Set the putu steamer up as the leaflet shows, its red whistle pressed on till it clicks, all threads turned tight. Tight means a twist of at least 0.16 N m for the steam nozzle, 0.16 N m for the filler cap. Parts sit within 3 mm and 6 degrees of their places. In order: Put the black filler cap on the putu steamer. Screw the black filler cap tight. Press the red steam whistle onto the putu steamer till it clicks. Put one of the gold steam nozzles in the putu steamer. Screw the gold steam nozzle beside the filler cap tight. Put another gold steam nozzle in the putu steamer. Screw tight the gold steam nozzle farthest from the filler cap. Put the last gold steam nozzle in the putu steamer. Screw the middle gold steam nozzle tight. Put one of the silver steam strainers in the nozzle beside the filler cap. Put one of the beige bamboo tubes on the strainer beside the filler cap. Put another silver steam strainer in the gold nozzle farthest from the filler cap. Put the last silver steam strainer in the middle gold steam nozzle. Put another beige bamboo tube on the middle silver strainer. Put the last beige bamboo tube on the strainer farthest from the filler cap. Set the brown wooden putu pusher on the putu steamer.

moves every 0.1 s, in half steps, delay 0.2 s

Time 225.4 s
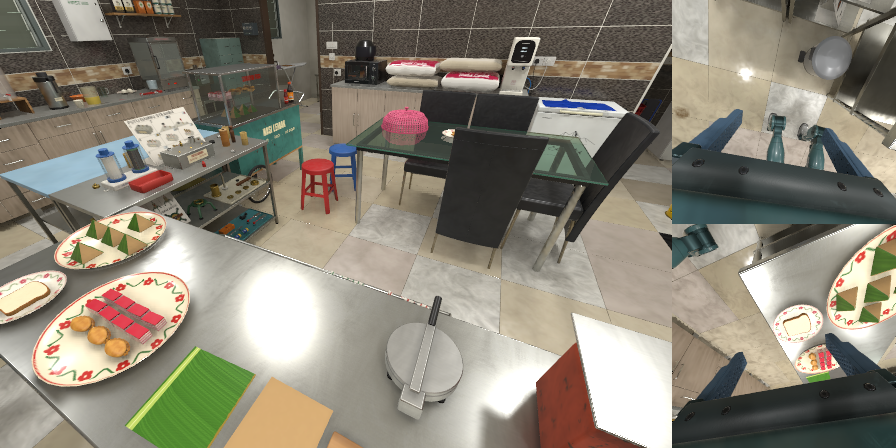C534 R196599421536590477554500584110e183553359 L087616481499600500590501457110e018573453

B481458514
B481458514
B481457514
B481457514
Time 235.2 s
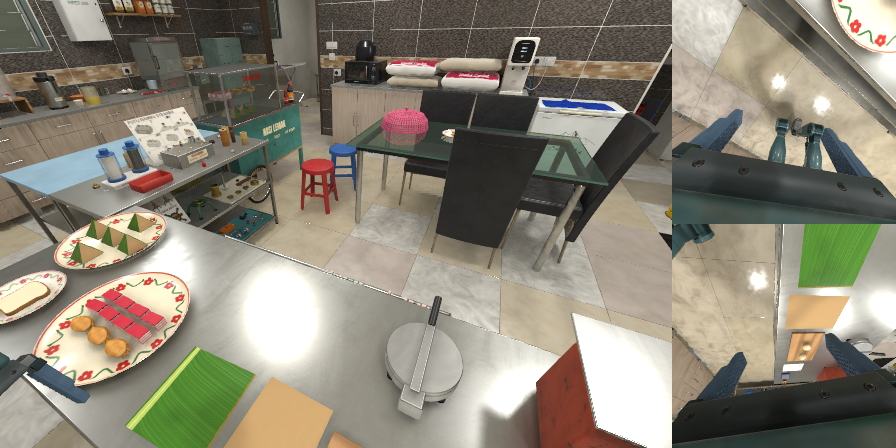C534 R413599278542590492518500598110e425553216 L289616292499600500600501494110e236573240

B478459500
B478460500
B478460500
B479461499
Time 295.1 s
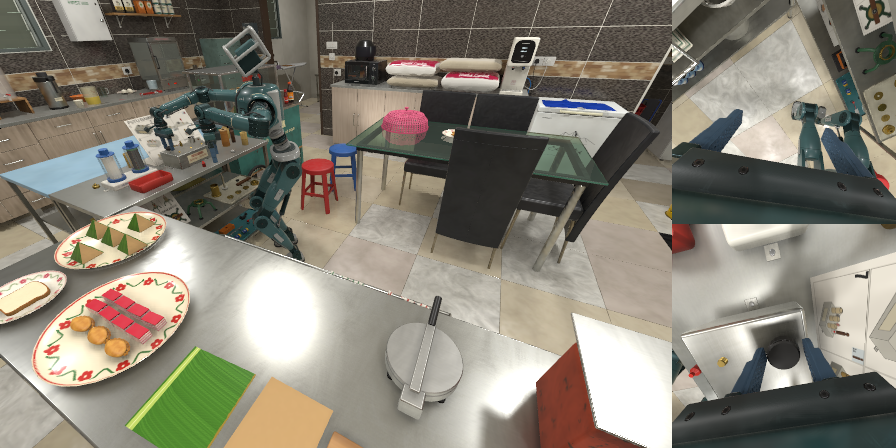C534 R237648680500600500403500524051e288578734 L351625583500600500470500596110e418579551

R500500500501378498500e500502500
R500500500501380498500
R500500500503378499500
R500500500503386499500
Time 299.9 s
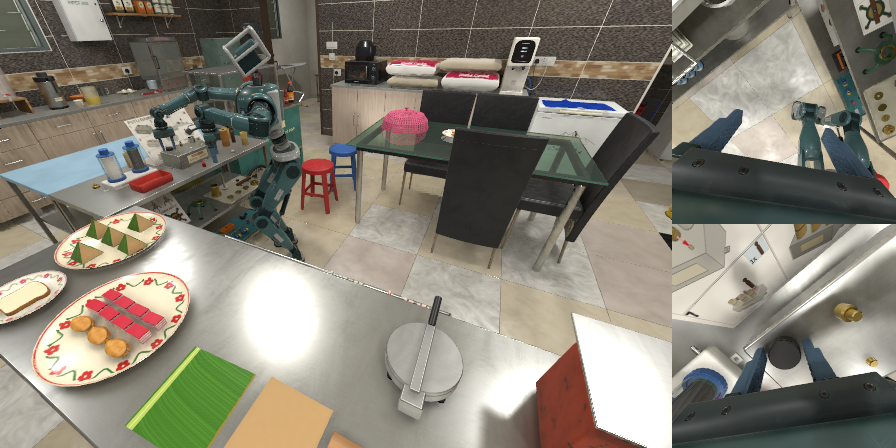C534 R237648680500600500563500578050e288575732 L351625583500600500470500596110e418579551

R500502500502378501500e500502504
R500500500502378501500
R500500500501378498500
R500502500501378498500
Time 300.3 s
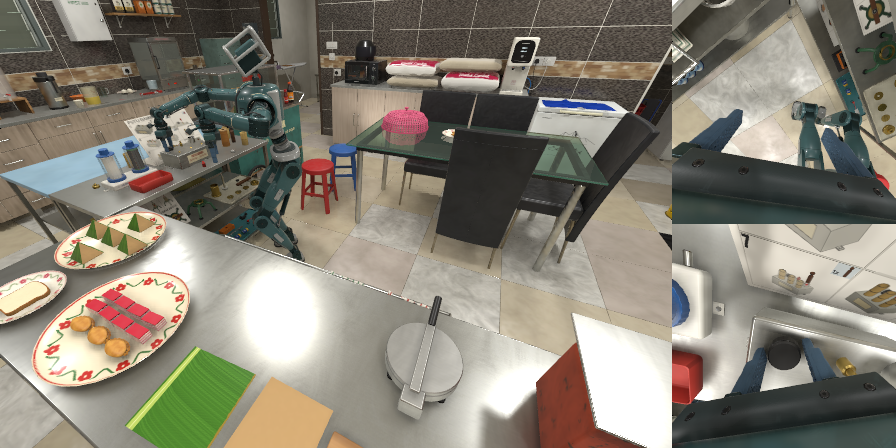C534 R237648680500600500479500598050e288576733 L351625583500600500470500596110e418579551

R500500500503378499500
R500500500503378499500
R500500500501378498500
R500500500501380498500
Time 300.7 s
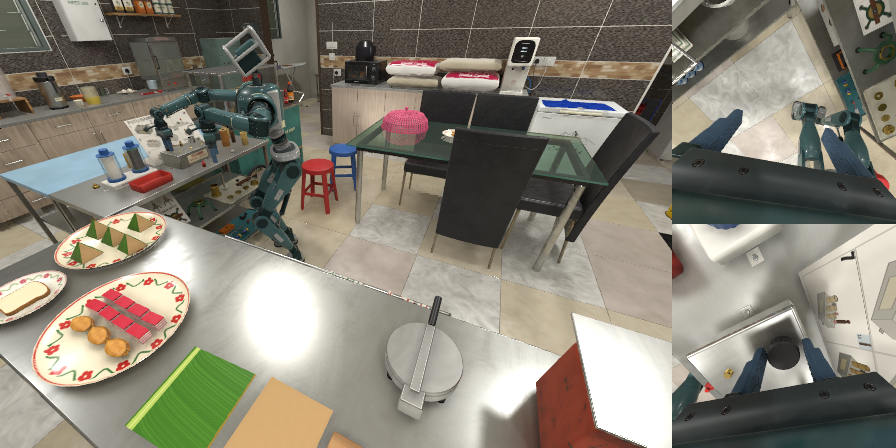C534 R237648680500600500410500544050e288578733 L351625583500600500470500596110e418579551

R500500500501378498500
R500500500503378499500e499500497
R500500500502386501480
R501500498500426500500
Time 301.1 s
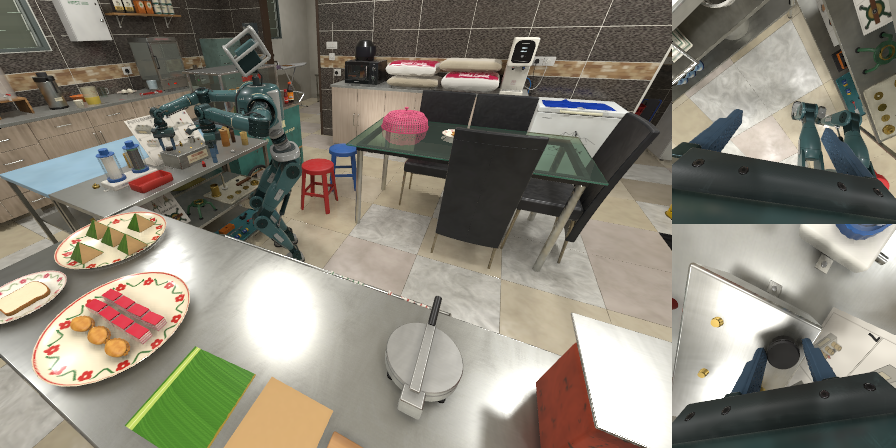C534 R237648681500600500409500458050e288579734 L351625583500600500470500596110e418579551

hold
hold
R498500499500508500500
R498500499500550500500
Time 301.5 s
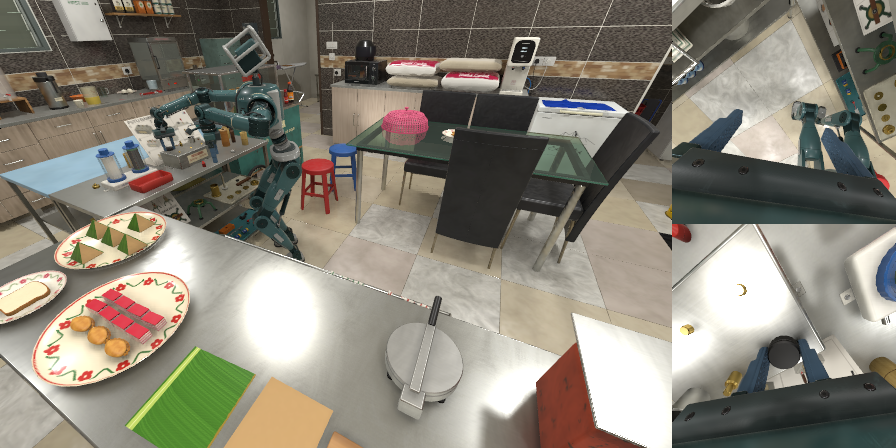C534 R237648680500600500428500431041e288579734 L351625583500600500470500596110e418579551

R498500499499596502500
R497500501497618501500
R497500501497624501500
R498500499498624503500
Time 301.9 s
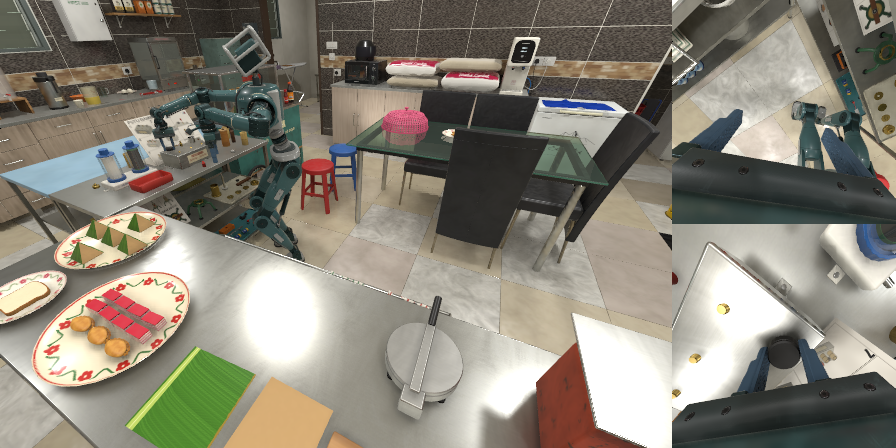C534 R237648680501600500402501481040e288579734 L351625583500600500470500596110e418579551

R498500499498624503500e501486498
R498500499498622503500
R497500501498622503500
R497500501498622503500
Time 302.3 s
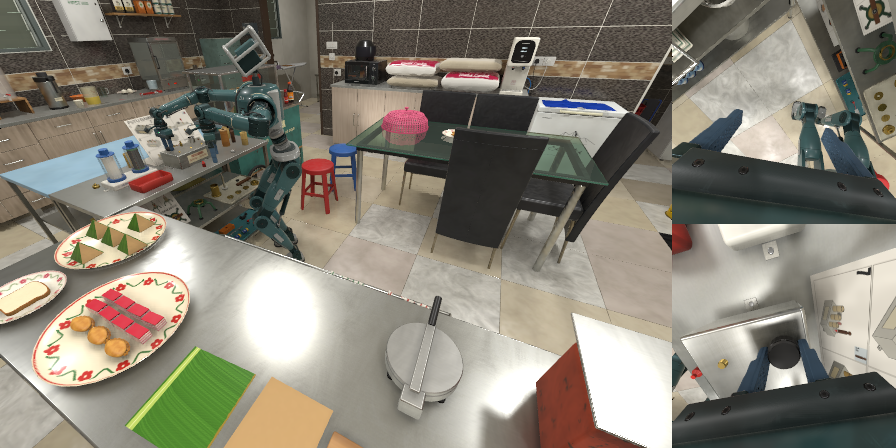C534 R237648680501600500424501565040e288578733 L351625583500600500470500596110e418579551

R497500501500622504500
R497500501500622504500
R498500499498624503500
R498500499498622503500e502484497
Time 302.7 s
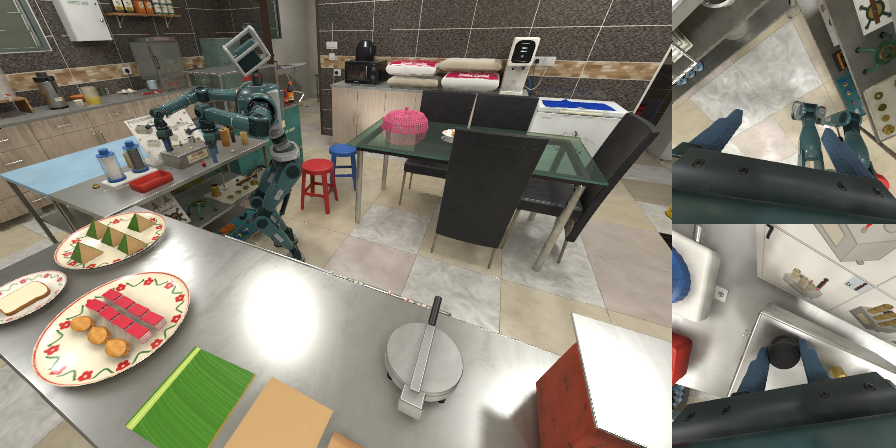C534 R237649680501600500504500600040e288577733 L351625583500600500470500596110e418579551

R498498499499622502500
R497498501498622503500
R497498501498622503500
R497498501498622503500
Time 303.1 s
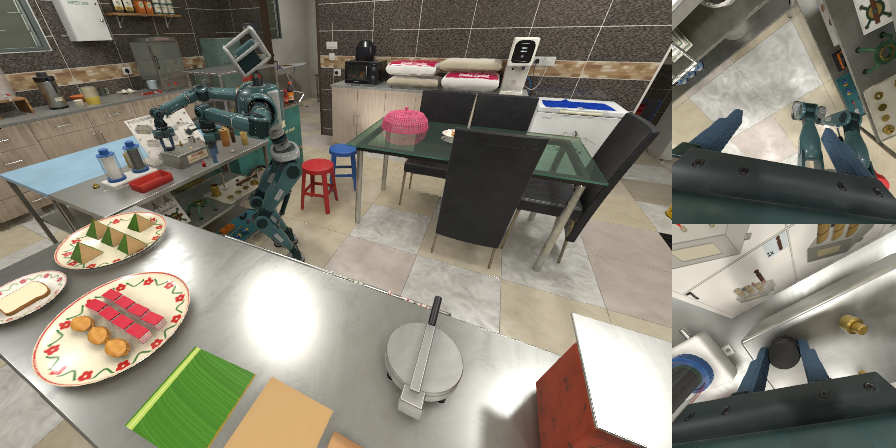C534 R238649680501600500580499559040e289574731 L351625583500600500470500596110e418579551

R497498501498622503500
R497498501497622505500
R497498501499616506500
R497498498499576502500
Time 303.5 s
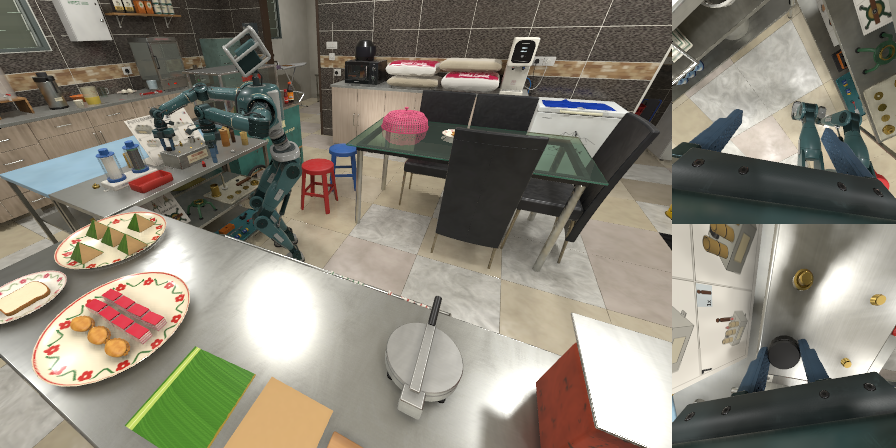C534 R238649681501600500597499476042e289573731 L351625583500600500470500596110e418579551

R497498498499532502500
hold
hold
R497498501499502502515
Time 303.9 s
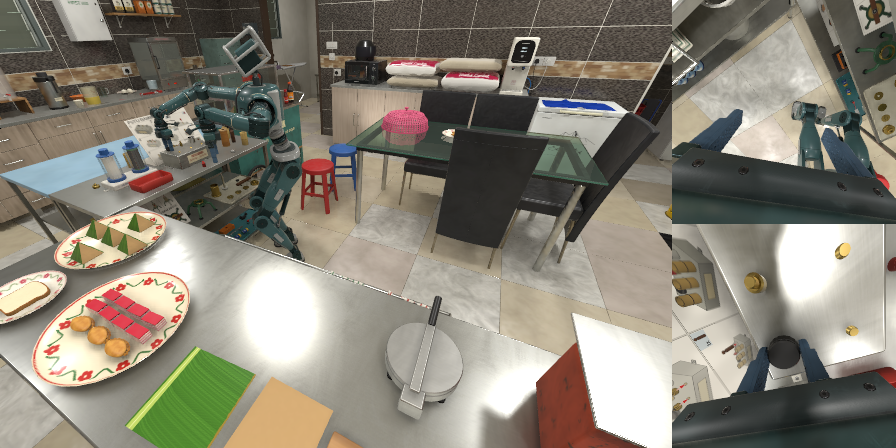C534 R238649680501600500584499445041e289572731 L351625583500600500470500596110e418579551

hold
hold
R501502498
hold
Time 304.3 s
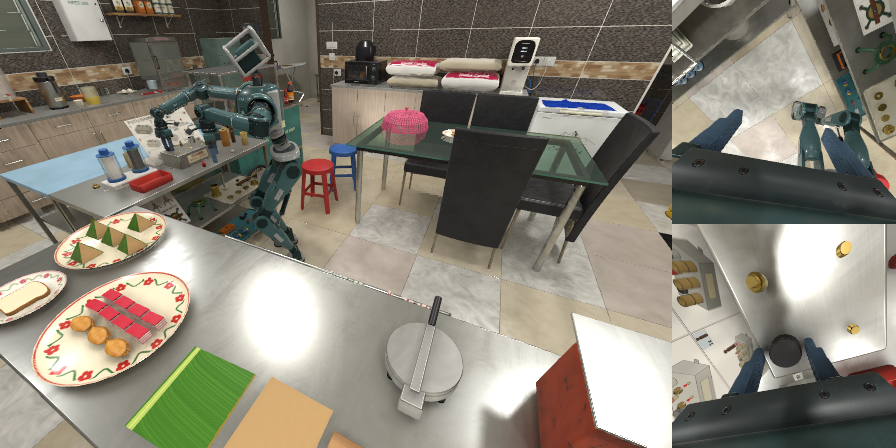C534 R237648681500600499583500445056e289572731 L351625583500600500470500596110e418579551

hold
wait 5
R503488499502486501500
R506472497503470499492
R530452492501446498500
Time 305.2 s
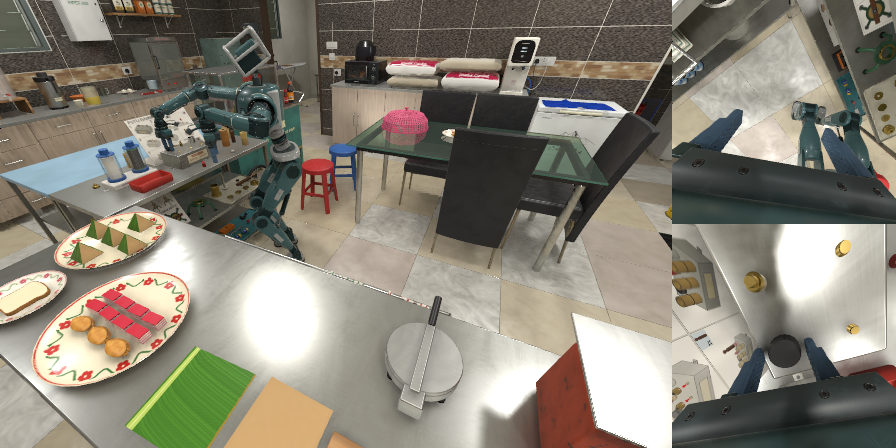C534 R237649680500600500584500445056e289571731 L351625583500600500470500596110e418579551

R559442485501428498500e512446532
R589450477500420500500
R609470470500420500500
R620490466501422498500
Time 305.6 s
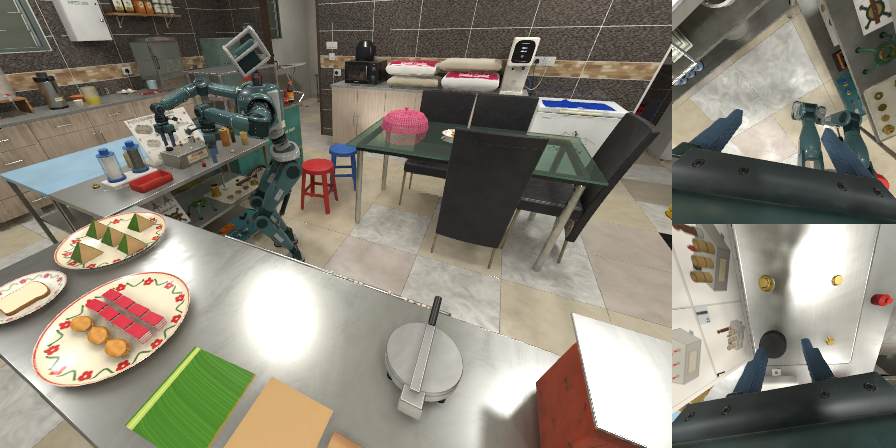C534 R246638678500600500599500486048e291562736 L351625583500600500470500596110e418579551

R623504466501420498500
R614532468501418498500
R603558473501416498500
R584582476501422498500
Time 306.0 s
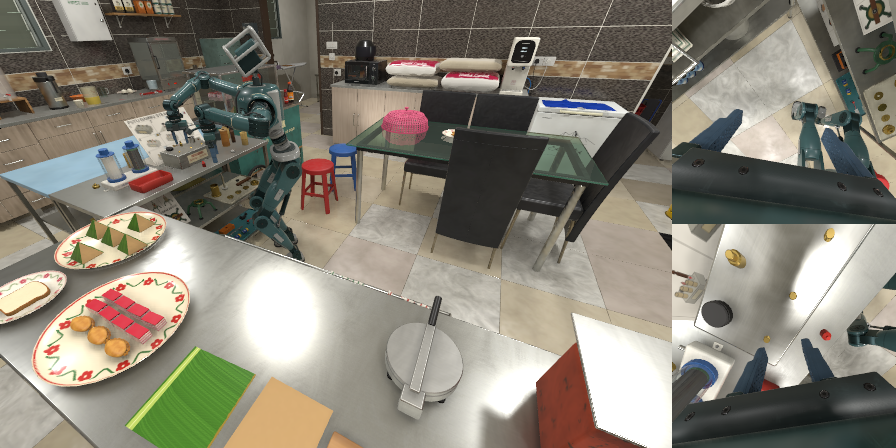C534 R271637671499600500590501544048e292558739 L351625583500600500470500596110e418579551

R565588482501430498500
R545570489501448498500
R527544492500468500500
R514520496500486500500
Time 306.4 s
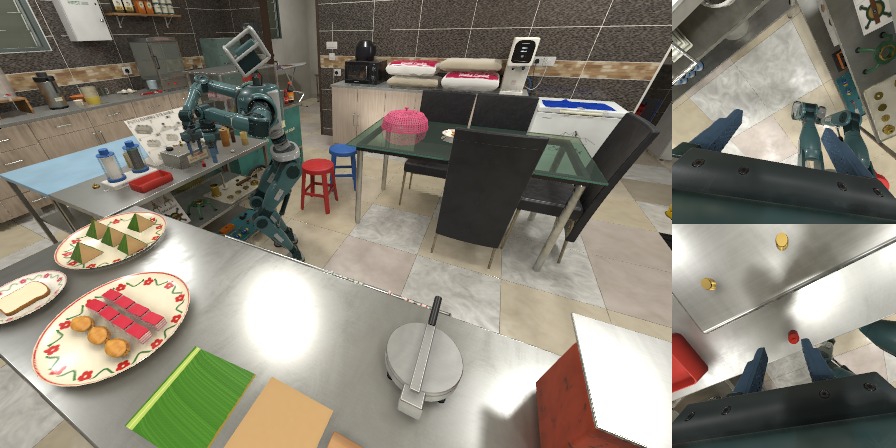C534 R288653667500600500554500584048e290566734 L351625583500600500470500596110e418579551

hold
hold
hold
hold
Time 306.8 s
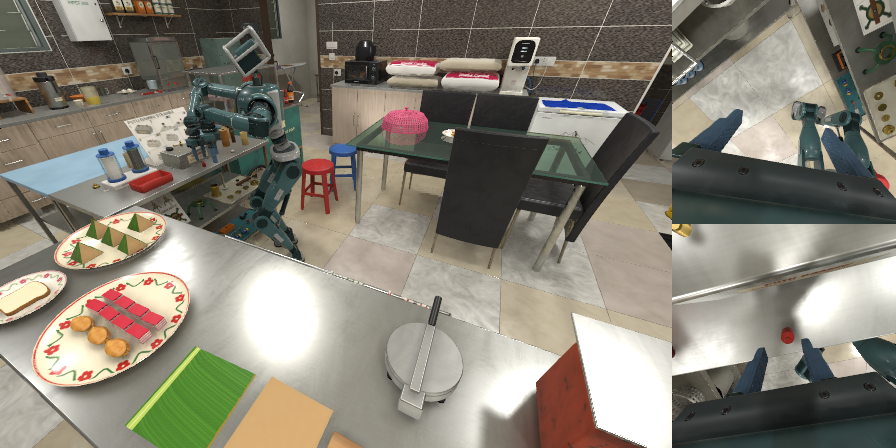C534 R290657666500600500545500589048e290567733 L351625583500600500470500596110e418579551

hold
R497500501
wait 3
R503512504
R504526509e498508499
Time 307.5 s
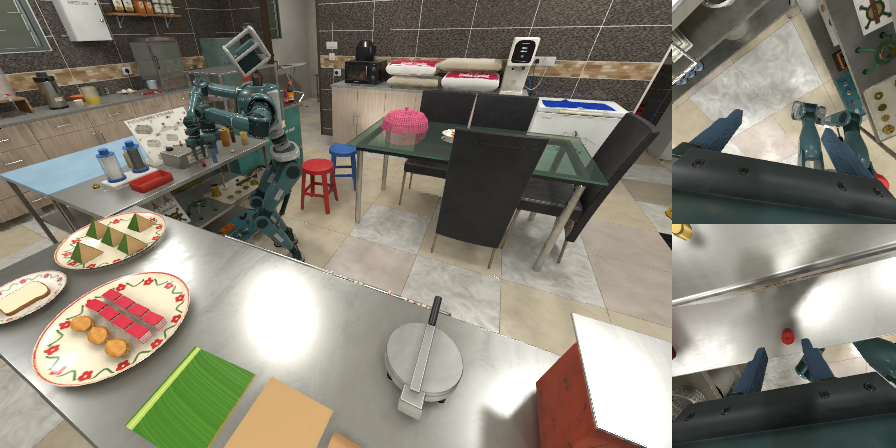C534 R290657666500600500545500589048e290567733 L351625583500600500470500596110e418579551

R504546509e497516494
R502556505
R501550503
R500534500
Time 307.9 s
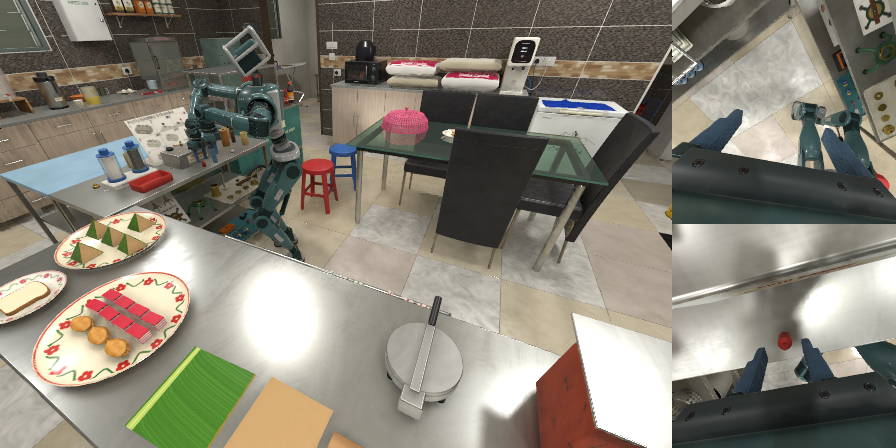C534 R291664668500600500545500589048e289571731 L351625583500600500470500596110e418579551

R500516500
hold
hold
R500500500500500500461
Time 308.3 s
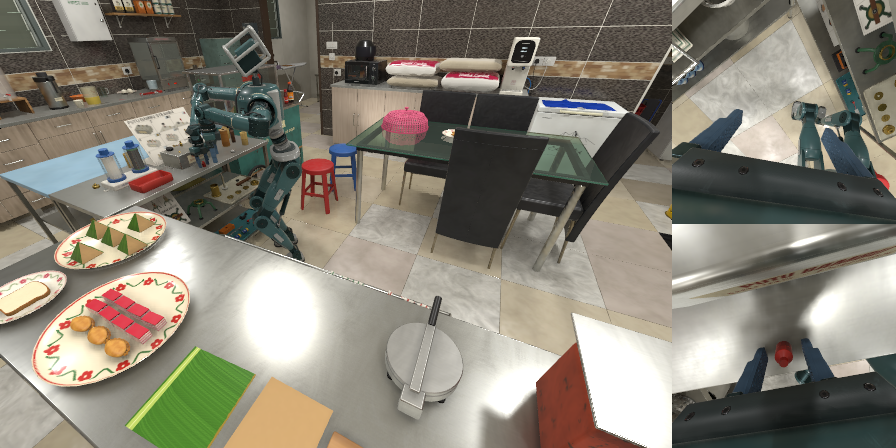C534 R291670668500600500546500589048e289574730 L351625583500600500470500596110e418579551

hold
hold
hold
hold
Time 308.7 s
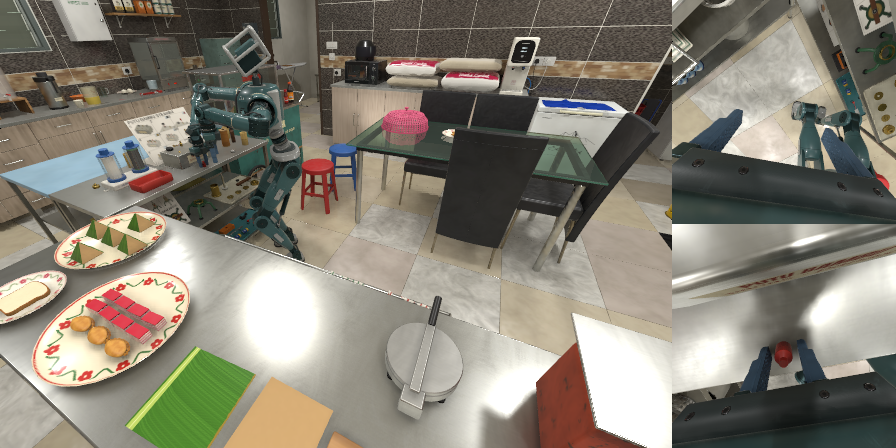C534 R291670668500600500546500589027e289574731 L351625583500600500470500596110e418579551

hold
hold
hold
R500484500
R497464501
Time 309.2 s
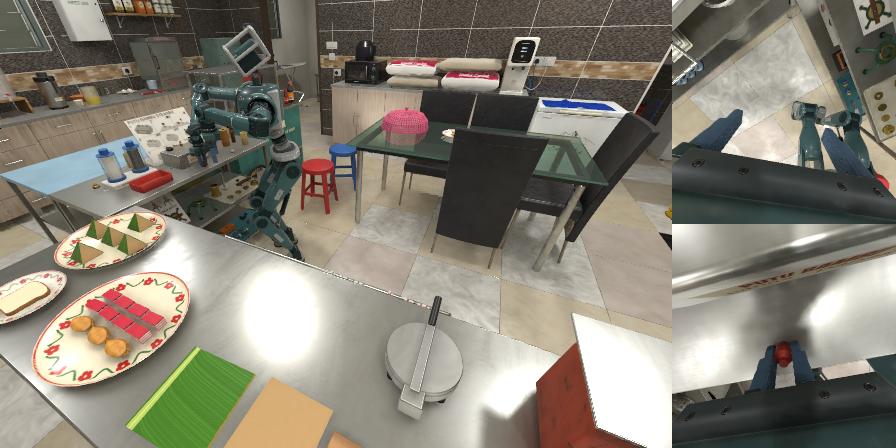C534 R291670668500600500546500589021e289574730 L351625583500600500470500596110e418579551

R485436510
R469414522
R456402533
R445400540
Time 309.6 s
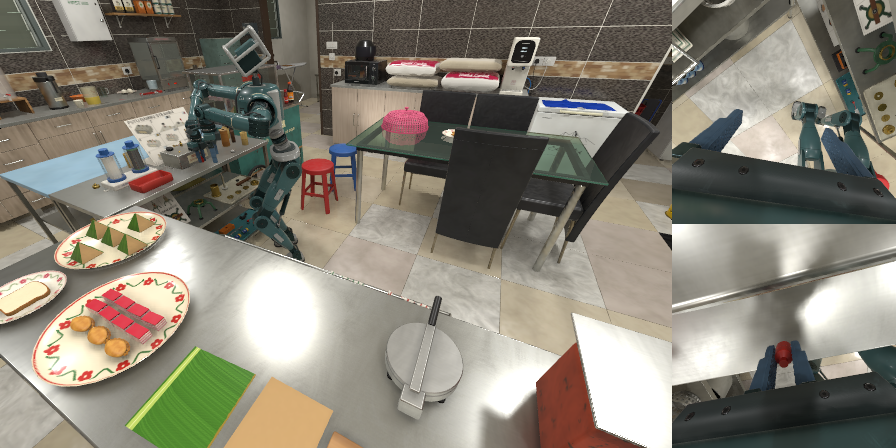C534 R288658670500600500545500589021e290567736 L351625583500600500470500596110e418579551

R437404547
R429416552
R417442561
R409470568e509500537
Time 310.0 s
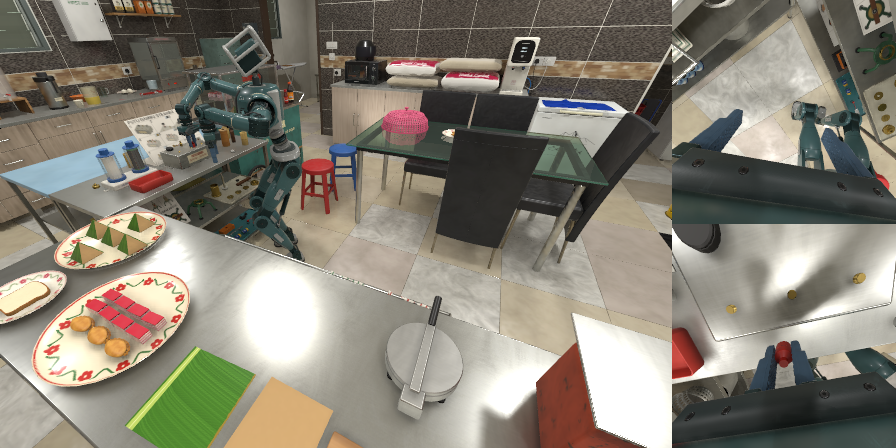C534 R274638680500600500545500589021e293559749 L351625583500600500470500596110e418579551

R405488571
R413496566
R436500549
R460502530
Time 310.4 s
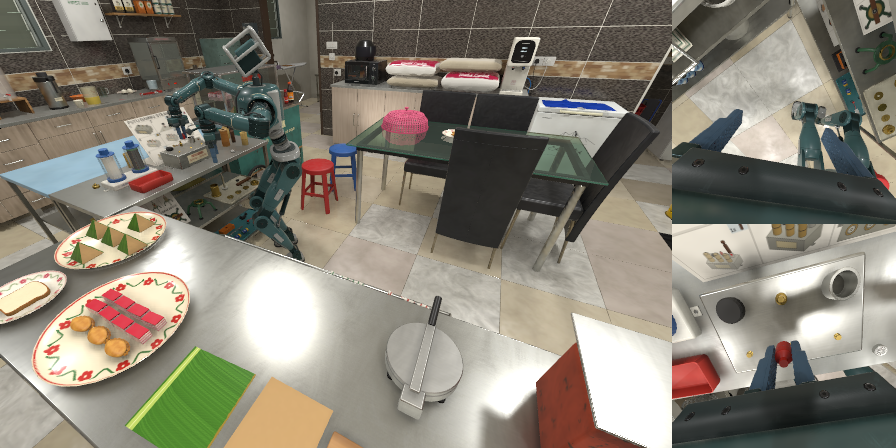C534 R255633694501600500545500589021e294561756 L351625583500600500470500596110e418579551

R480500514
hold
hold
hold
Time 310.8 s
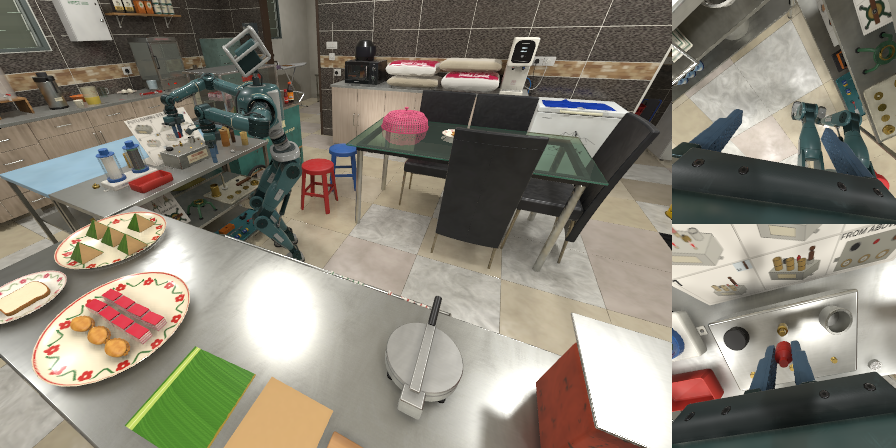C534 R250633698500600500545500589021e294562757 L351625583500600500470500596110e418579551

hold
hold
R501502498
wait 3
R491508504
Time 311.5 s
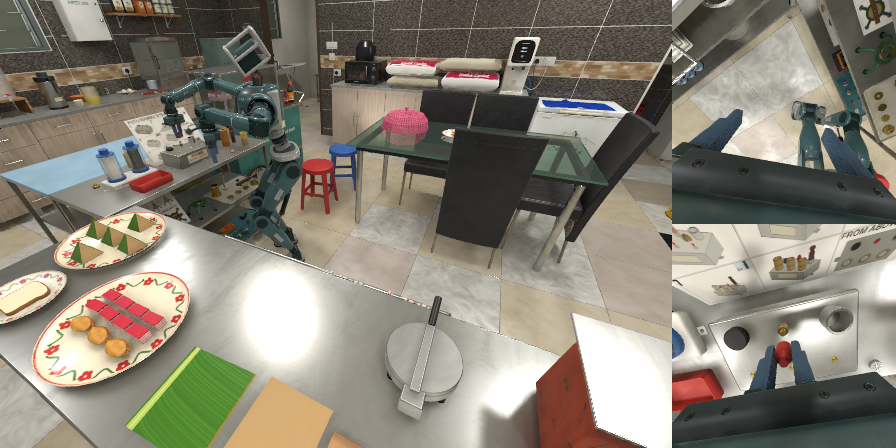C534 R250634698500600500545500589021e294562757 L351625583500600500470500596110e418579551

R484518507
R486522508
R493522505
R496520503
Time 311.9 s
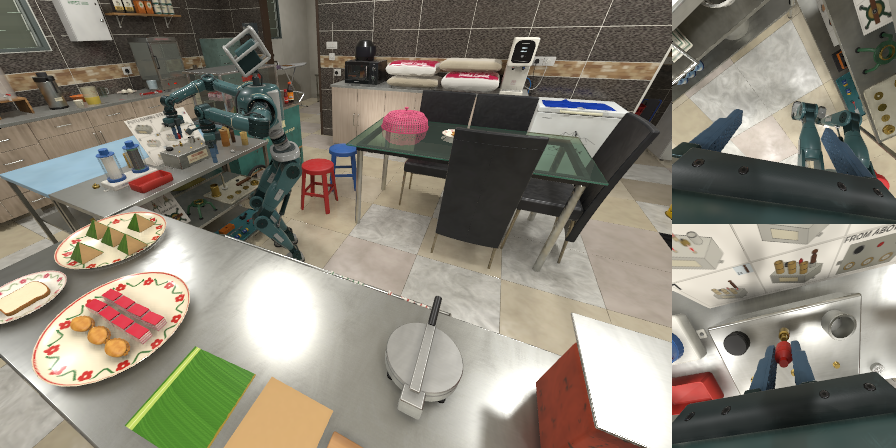C534 R247637699500600500545500589021e293564756 L351625583500600500470500596110e418579551

R499520502
R500522500
R500522500
R500512500
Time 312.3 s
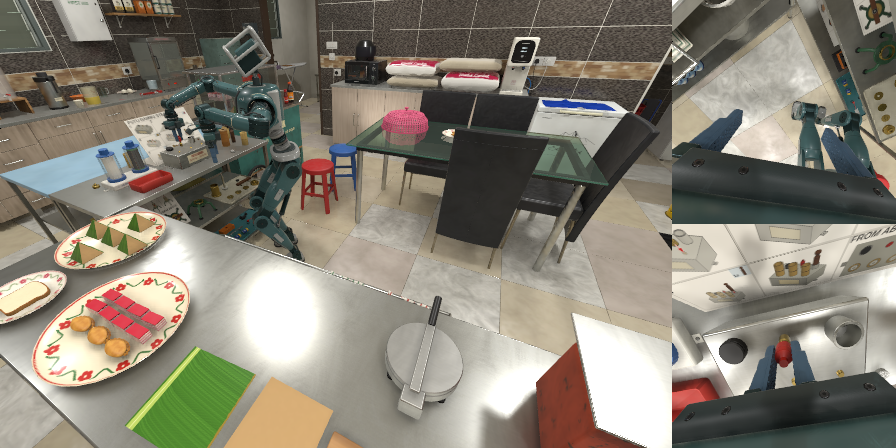C534 R247641699500600500545500589021e293566756 L351625583500600500470500596110e418579551

R500506500
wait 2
R500510500
R500516500
R500520500
R500524500
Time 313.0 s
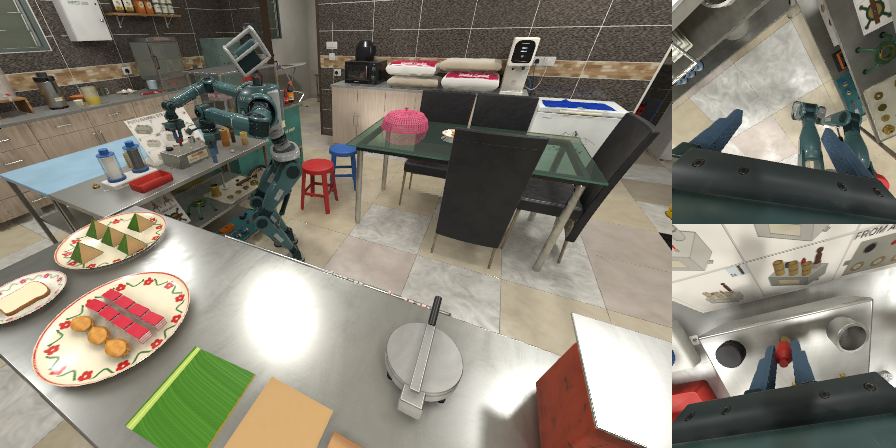C534 R247642699500600500545501589021e292567756 L351625583500600500470500596110e418579551

hold
hold
R500512500
R500504500
R501498498
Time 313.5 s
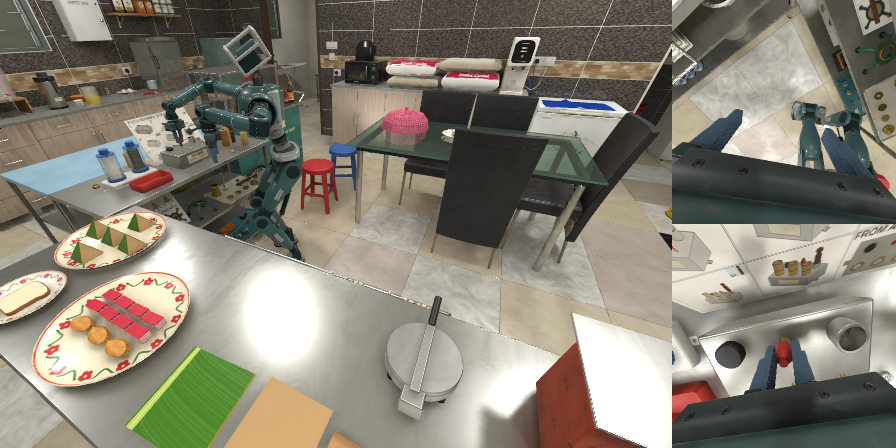C534 R247642699500600500545500589021e292567756 L351625583500600500470500596110e418579551

R501494498
hold
hold
R501494498500500500515
hold
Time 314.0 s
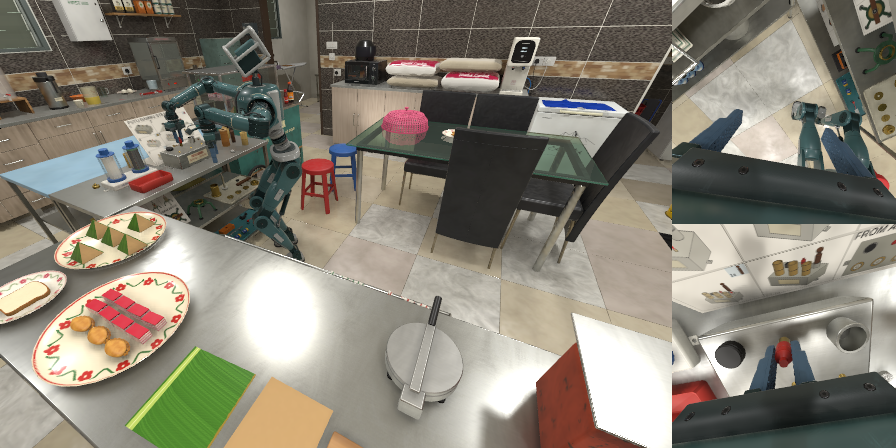C534 R247642699500600500545500589021e293567756 L351625583500600500470500596110e418579551

hold
hold
R499498502
R499484502
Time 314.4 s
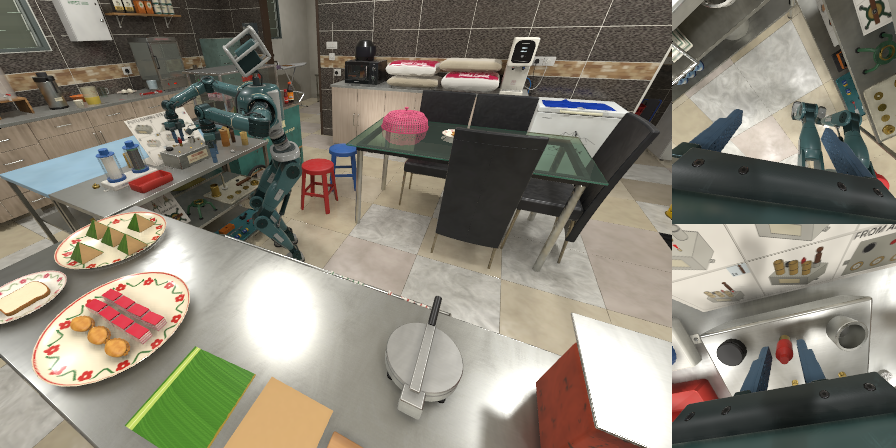C534 R247642699500600500545500589036e293567756 L351625583500600500470500596110e418579551

R500462500500500500523
R500434500
R502418508500498500500e514460508
R511434550500486500500
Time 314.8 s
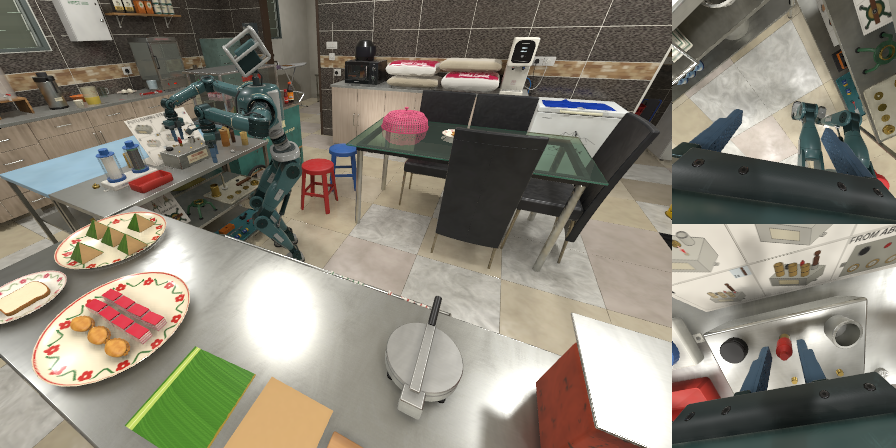C534 R247636699500600500545500589044e294563757 L351625583500600500470500596110e418579551

R520464594501470498500
R524488624501462498500
R526498629501460498500
R528502630501460498500
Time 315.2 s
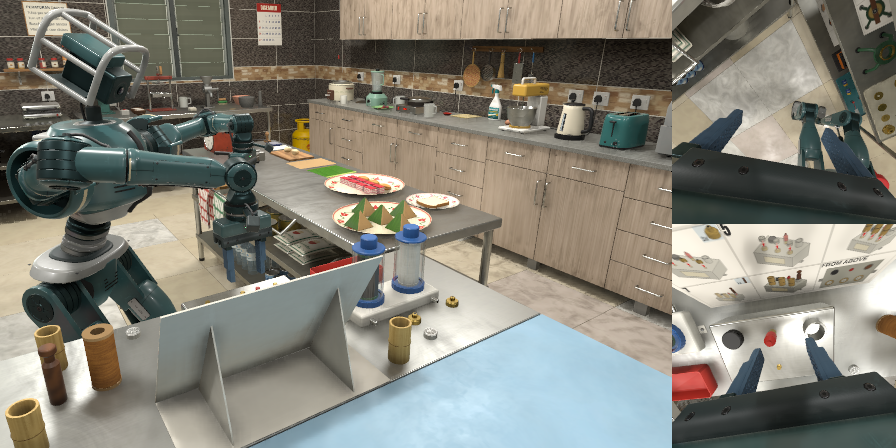C520 R453614481500600500426500433059e379550455 L429615644500600500478500402110e387568705

R414502398500460502500
R426502390500460502500
R442500384500458502500e432524478
R461500376498458502500e458514488
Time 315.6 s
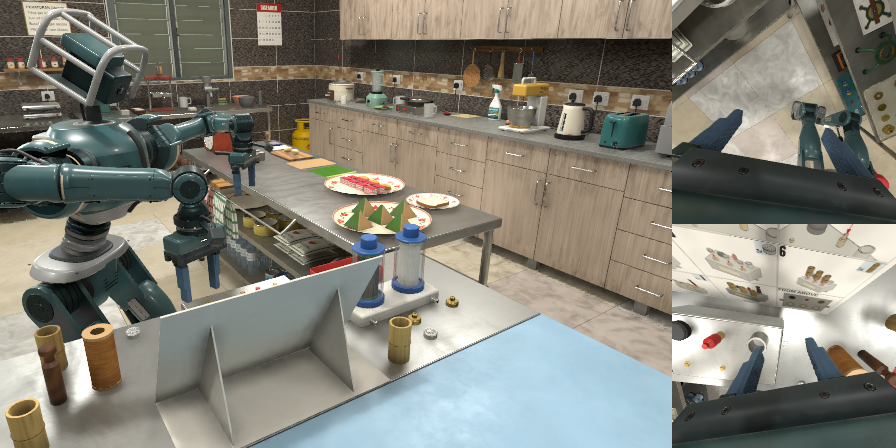C520 R434614459500600500449501414059e358557445 L429615644500600500478500402110e386568705

R475500370498458500500e482510494
R483502368498460500500
R485502368498460502500
R487516372498460502500
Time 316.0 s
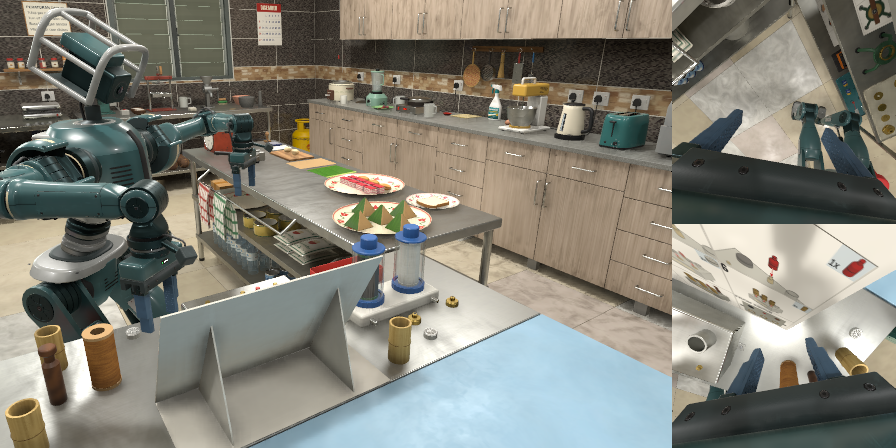C520 R427614432500600501477501403059e352559443 L429615644500600500478500402110e386568705

R490538384498464500500
R494578424498476500500
R500610464498488500500
R502624488
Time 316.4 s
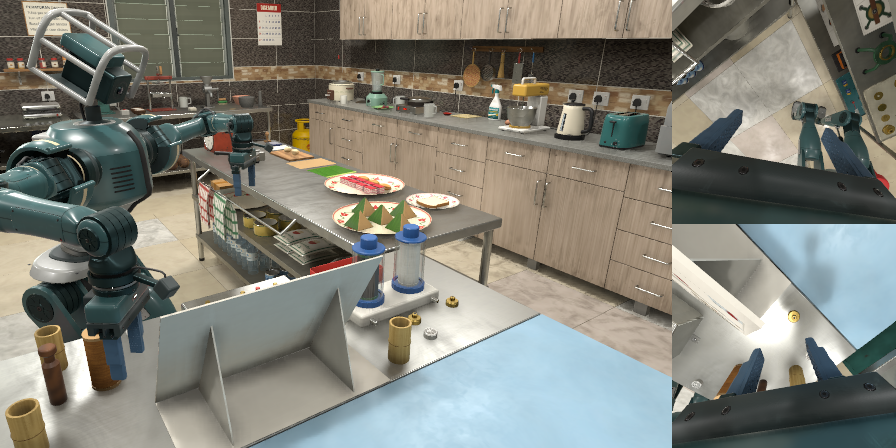C520 R424620407500600501503501400059e359563444 L429615644500600500478500402110e386568705

R504618498e524536504
R504588500e518526506
R502556500e512520504
R502526502e506510502
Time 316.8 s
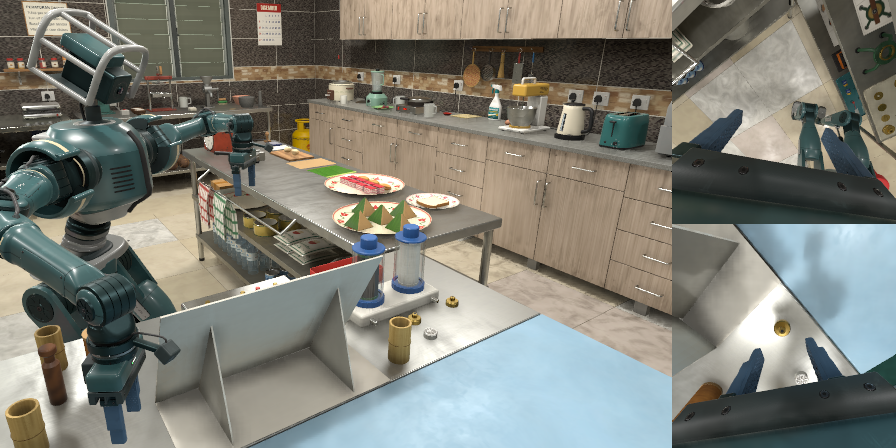C520 R424644405500600501506501400059e364570445 L429614644500600500478500402110e386568705

R500508502
R500500500
hold
R500502500
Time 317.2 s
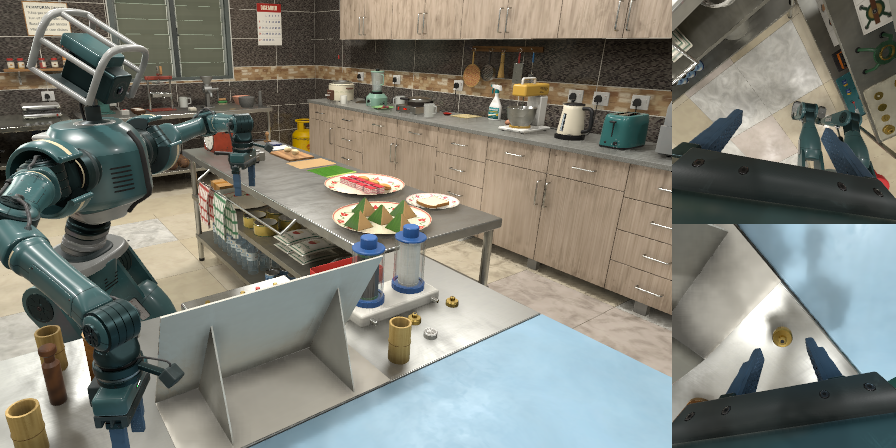C520 R424649405500600500506500400059e365571445 L429615644500600500478500402110e386568705

R502510502
R504522504
R504536502
R502544502
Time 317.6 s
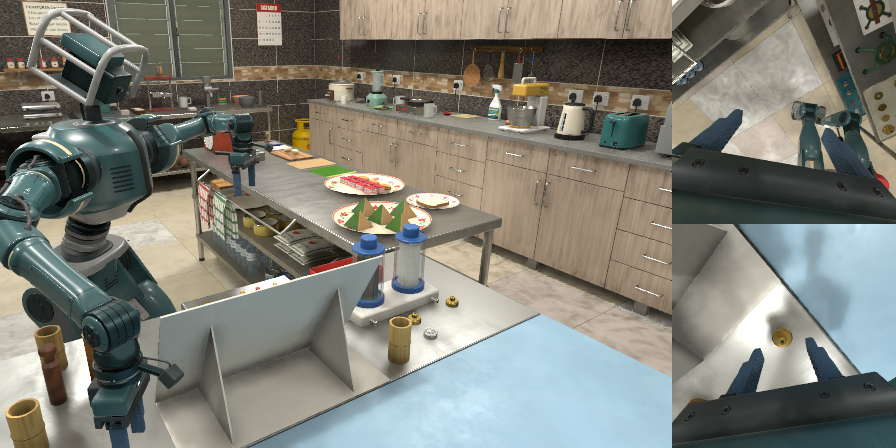C520 R424651405500600500506500400059e366573445 L429615644500600500478500402110e386568705

R500540502
R500528500
hold
R500504500
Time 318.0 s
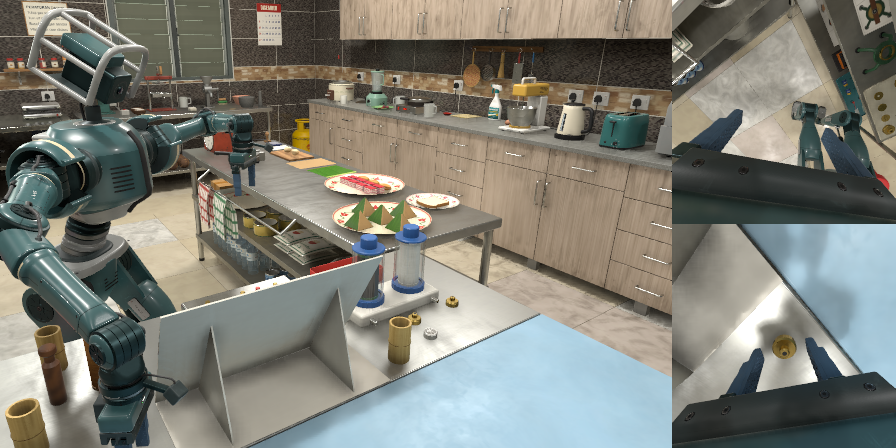C520 R425659405500600501506501400059e368576446 L429615644500600500478500402110e387568705

hold
R500500500498500500460
hold
hold
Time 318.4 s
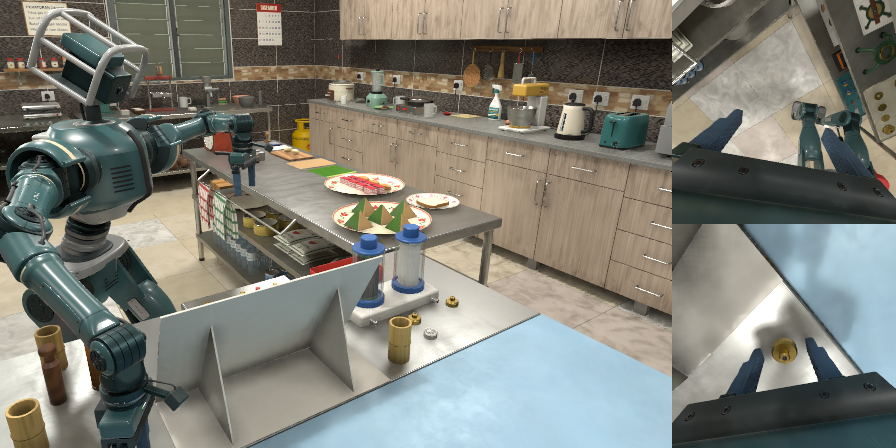C520 R425660405500600500506500400055e368577446 L429615644500600500478500402110e387568705

hold
hold
hold
hold
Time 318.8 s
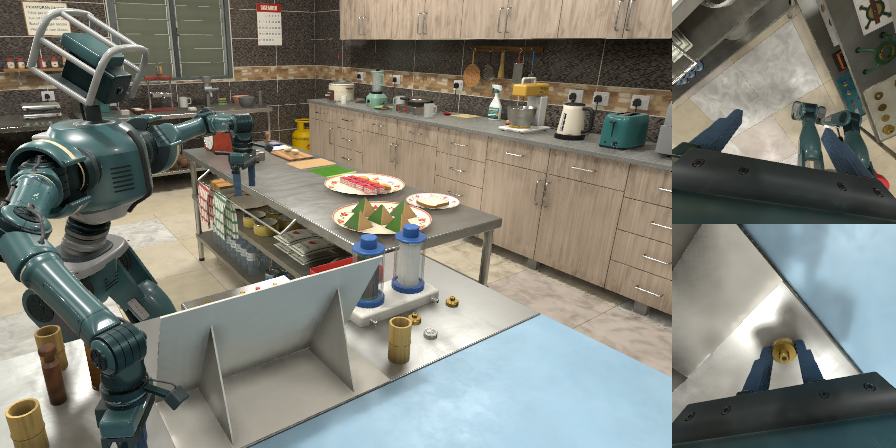C520 R425660405500600500506500400032e368577446 L429615644500600500478500402110e387568705

hold
R500484500
R500462500
R500432500
R500410500502500500500
R500400502
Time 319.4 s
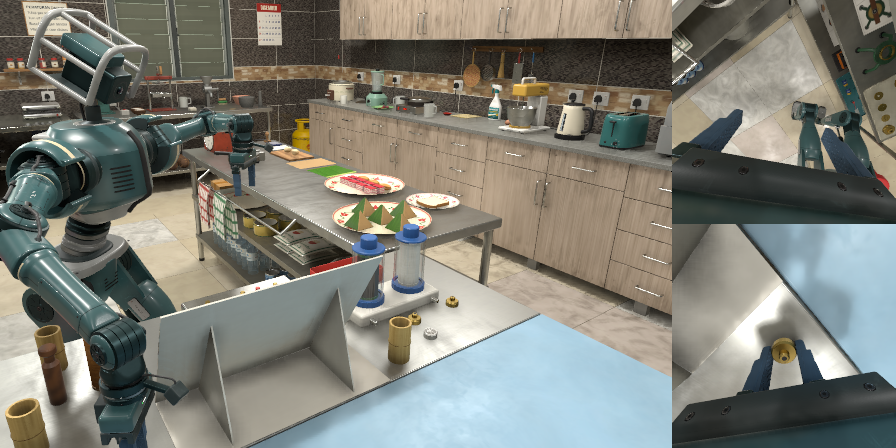C520 R425655405500600499506499400032e365573445 L429615644500600500478500402110e387568705

R500398500
R500398500
R500398504500498502500
R500404524500484502500
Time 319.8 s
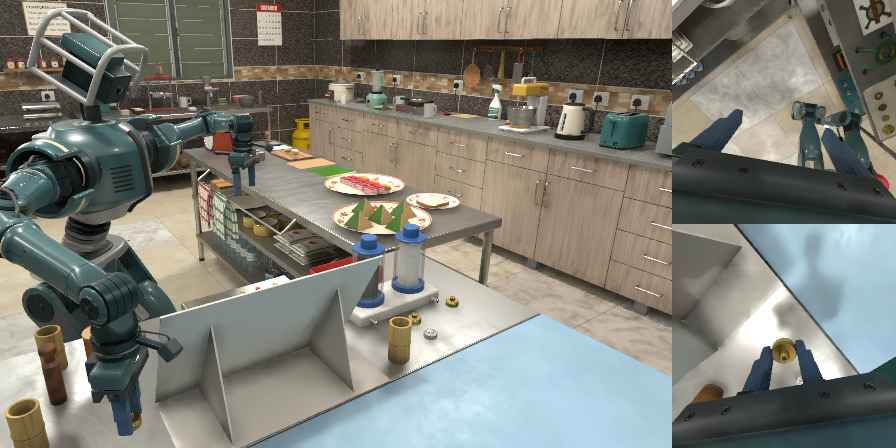C520 R425634405501600500506500400032e361565444 L429615644500600500478500402110e387568705

R498412548500466500500
R496424578502444500500
R496432602502426502500
R496436616502418502500
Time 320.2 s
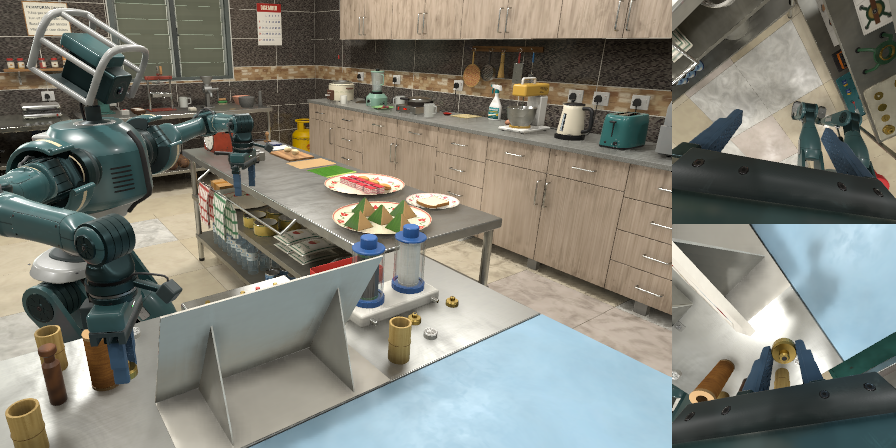C520 R424614412501600499524499403032e354561443 L429615644500600500478500402110e387568705

R499440618502416502500
R511452620502414500500e502478504
R525468624502412502500e518474508
R539484626502414502500e538474512
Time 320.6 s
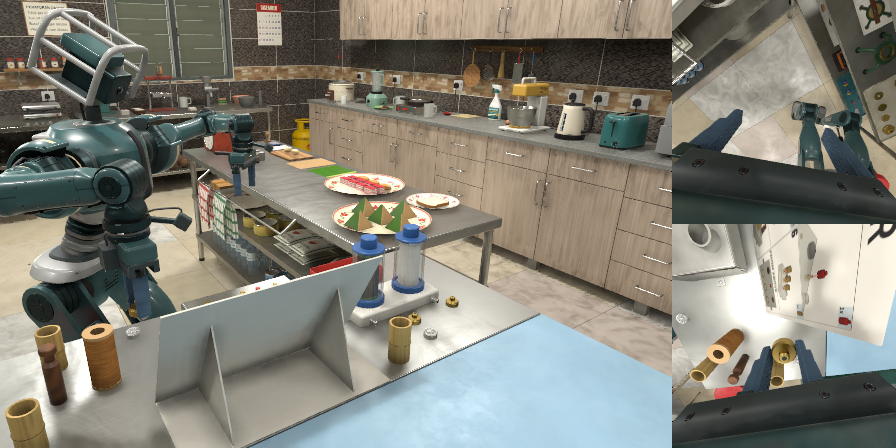C520 R424600436500600499575499433032e350558443 L429615644500600500478500402110e387568705

R547496624502414502500e556472518
R551500624502416500500e564470524
R551500624502416500500e568472528
R551502624500416500500e578474536
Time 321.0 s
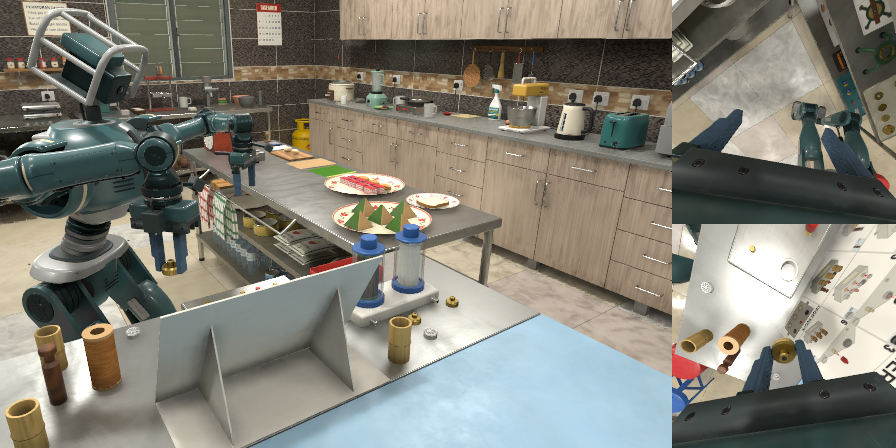C520 R431597462500600499600500491032e361552446 L429615644500600500478500402110e387568705

R553504622500416500500e580478542
R555514618502416500500
R558526612502414500500
R564550598500412500500
